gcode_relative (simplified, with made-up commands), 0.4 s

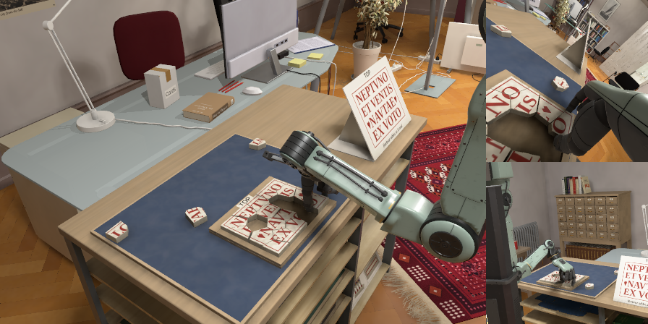R 384 -241 48, 0 -1 -100, -40 -92 1, 35, tips 20 20 148, 20 93 150, 8 54 76, -13 52 67. Base. Camera 275 681 777, 27 -79 -55, -96 -29 -5

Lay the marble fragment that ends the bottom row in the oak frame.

G91 G1 X0.0 Y0.0 Z-1.7 A0.0 B0.0 C0.0 S36.0
M100 (thumb) -1.6 -19.3 3.0
M100 (index) -2.0 19.0 3.0
